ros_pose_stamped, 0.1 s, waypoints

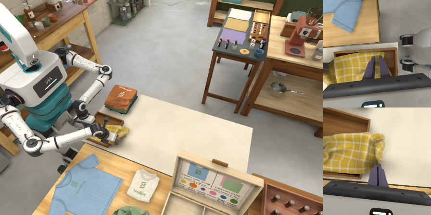R 572 -51 843, 13 34 -93, 99 0 14, 2. L 366 -60 827, 10 -13 -99, -99 -6 -9, 15. Base. Camera 1103 -588 2018, -24 60 -76, 93 37 0
right_pose: {position: {x: 0.5720, y: -0.0514, z: 0.8426}, orientation: {x: -0.688, y: -0.702, z: -0.170, w: 0.075}}
right_gripper: {position: 0.0023}
left_pose: {position: {x: 0.3664, y: -0.0595, z: 0.8266}, orientation: {x: 0.724, y: -0.685, z: 0.081, w: 0.015}}
left_gripper: {position: 0.0147}
base: {forward: 0.0000, left: 0.0000, turn_left: 0.000}

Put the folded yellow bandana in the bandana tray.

right_pose: {position: {x: 0.5720, y: -0.0512, z: 0.8423}, orientation: {x: -0.688, y: -0.702, z: -0.170, w: 0.073}}
right_gripper: {position: 0.0021}
left_pose: {position: {x: 0.3633, y: -0.0605, z: 0.8265}, orientation: {x: 0.722, y: -0.688, z: 0.080, w: 0.016}}
left_gripper: {position: 0.0423}
base: {forward: 0.0003, left: 0.0000, turn_left: 0.000}
